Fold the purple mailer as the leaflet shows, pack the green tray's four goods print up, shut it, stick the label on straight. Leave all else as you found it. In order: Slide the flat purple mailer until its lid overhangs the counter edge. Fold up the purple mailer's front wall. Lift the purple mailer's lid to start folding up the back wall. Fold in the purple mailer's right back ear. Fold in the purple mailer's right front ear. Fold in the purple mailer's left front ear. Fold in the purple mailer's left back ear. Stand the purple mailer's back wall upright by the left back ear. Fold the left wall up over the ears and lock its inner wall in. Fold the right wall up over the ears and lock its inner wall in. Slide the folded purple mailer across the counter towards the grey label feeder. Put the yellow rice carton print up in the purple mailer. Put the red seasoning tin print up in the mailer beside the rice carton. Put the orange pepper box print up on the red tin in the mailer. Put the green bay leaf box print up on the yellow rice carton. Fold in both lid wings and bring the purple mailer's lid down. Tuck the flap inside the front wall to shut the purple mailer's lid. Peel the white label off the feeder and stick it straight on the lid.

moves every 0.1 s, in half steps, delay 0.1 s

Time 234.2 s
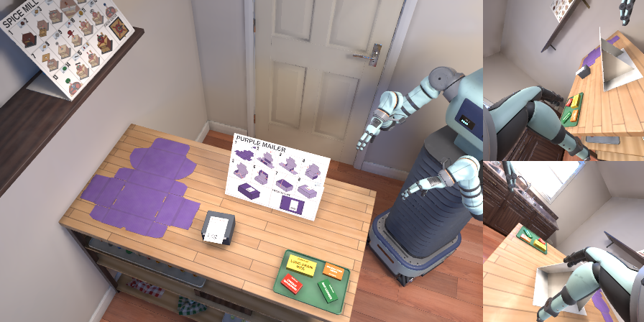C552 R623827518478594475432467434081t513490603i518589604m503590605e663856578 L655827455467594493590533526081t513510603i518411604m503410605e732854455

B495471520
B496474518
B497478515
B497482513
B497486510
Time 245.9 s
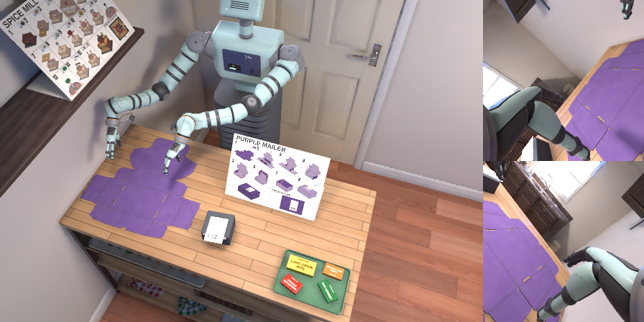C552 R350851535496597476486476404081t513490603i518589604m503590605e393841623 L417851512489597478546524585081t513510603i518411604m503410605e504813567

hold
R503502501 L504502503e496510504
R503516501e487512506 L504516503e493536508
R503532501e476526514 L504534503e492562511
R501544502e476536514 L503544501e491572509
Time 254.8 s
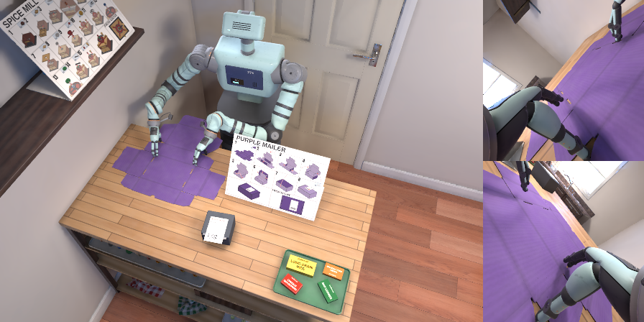C552 R387889571499599489492489401081t513487602i518589604m503590605e393875666 L442887551486596475548529583081t513510603i518411604m503410605e531872575

R456500524498508501500t499505501 L451496509500508500500 B492510520
R455500527498508501500t499506502 L452496510501508502500 B492510521
R457500526498508501500 L453496510501508502500 B492509520
R460500522498508501500t500507502 L455496509498508501500e468474498 B493509518
R465500519498506501500 L461496508498508501500e471476496 B494508516
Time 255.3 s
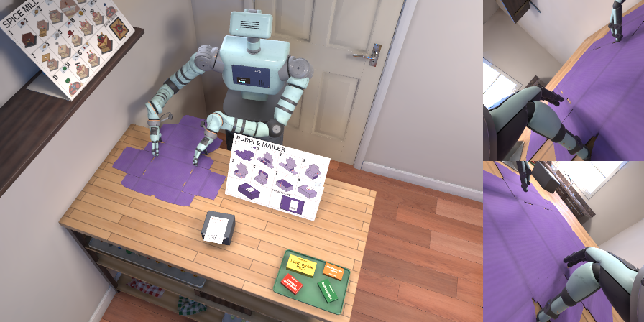C552 R387889571500599490493490401081t512488603i518589604m503590605e396872667 L442887551486596475548529583081t513510603i518411604m503410605e533867580

R471500514499506503500t501507502 L470498506501506502500e478482500 B494506513
R478500511 L479498506501504502500 B496504510
R487500509 L487496504 B498503506
R495502503497502499500
Rt501506502
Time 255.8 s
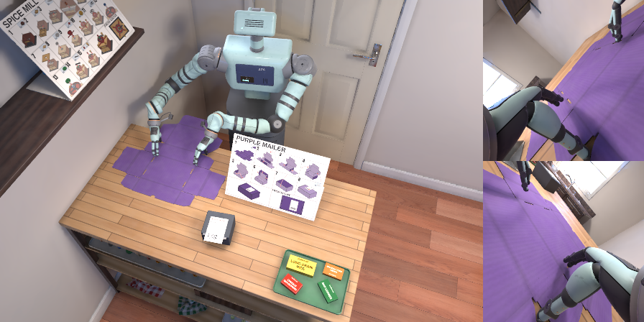C552 R387889571499599490493490401081t512489603i518589604m503590605e398871666 L442887551485596475548529583081t513510603i518411604m503410605e534862583

hold
Rt501507502
R503500501t501507502
Rt501504501
hold
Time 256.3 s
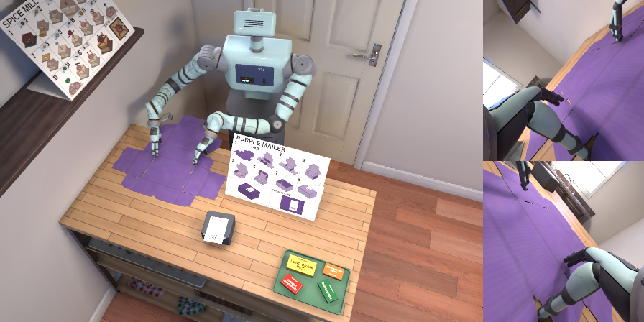C552 R387889571500599490492490401081t513492604i518589604m503590605e399871667 L442887551485596475548529583081t513510603i518411604m503410605e534862583

Rt501502501
hold
Rt501501500
R504496504500500500500 L504496504496500502500
R514496520t501500500 L509490513486500507500e514502493
R525494537500496500500 L516486528481500512500e522502487
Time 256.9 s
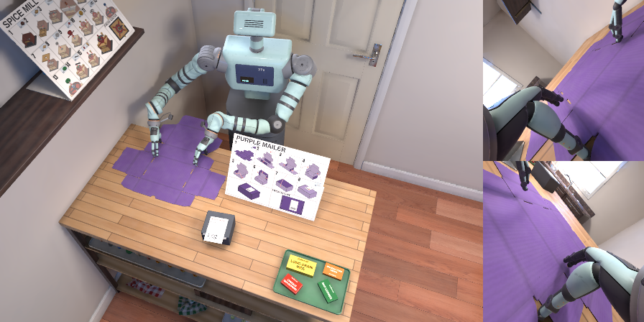C552 R387889571500599490493490401081t513493604i518589604m503590605e399871667 L442887551485595474548530582081t513510603i518411604m503410605e535863583

R535494548500488500500t501498500 L526490543e523500484
R542496553498480501500t501497499 L534498555502500499500e519496484
R542498553500478500500t500497499 L535502557508500494500e514502493
R541498551500482500500t500497499 L535502557510500493500e512516510
R537502553 L535506557512500492500e512528521
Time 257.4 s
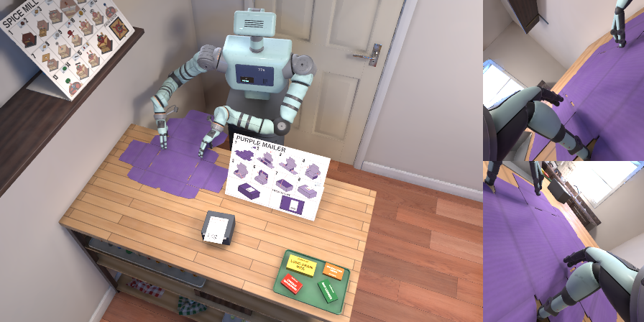C552 R396889583500599489505489401081t513491604i518589604m503590605e402870680 L449886562481593468547537580081t513510603i518411604m503410605e541863579

R533504553 L533508553513500494500
R528502542 L528506544509500496500
R519494529 L520496531504500496500e503506505
R510472515 L510474515e491484487
R504450503502498499500 L504450503502502499500e486470476
